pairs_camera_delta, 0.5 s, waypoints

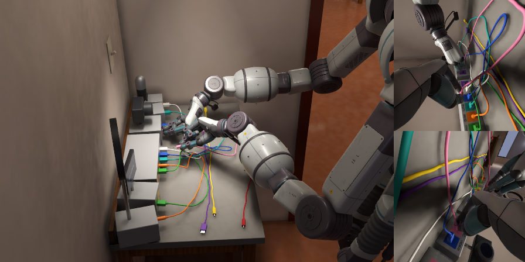R -117 -4 1841, -91 34 26, 6 70 -71, 0, tips 13 54 151, 25 64 155, 9 54 88. L -46 46 1689, -81 55 20, 25 63 -73, 0, tips 19 -44 153, 24 -70 155, 9 -55 83. Base. Camera 1084, -4 -82 -57

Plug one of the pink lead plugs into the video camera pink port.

R: position x=+16 y=-4 z=+2 rotation rx=+0.3 ry=+2.7 rz=-2.2 grip=+7 thumb thumb_x=+9 thumb_y=-16 thumb_z=+2 index index_x=-2 index_y=+12 index_z=+0 middle middle_x=+0 middle_y=+0 middle_z=+5 | L: position x=-1 y=-1 z=-1 rotation rx=+0.0 ry=-0.1 rz=+0.0 thumb thumb_x=+1 thumb_y=-7 thumb_z=-2 index index_x=+1 index_y=+6 index_z=-2 middle middle_x=+0 middle_y=+0 middle_z=+0 | base forward=+0 left=+0 turn_left=+0.0
